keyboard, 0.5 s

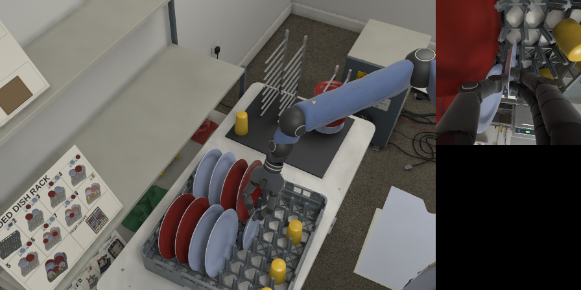R 112 1309 849, -27 91 -32, 86 8 -51, 0, tips 0 -10 175, 15 9 178, -15 9 178. Base. Camera 2219, -1 75 66, 100 1 0

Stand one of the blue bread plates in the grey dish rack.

> d1 f1 s1 thumb 0 -23 11 index 0 20 11 middle 0 19 10
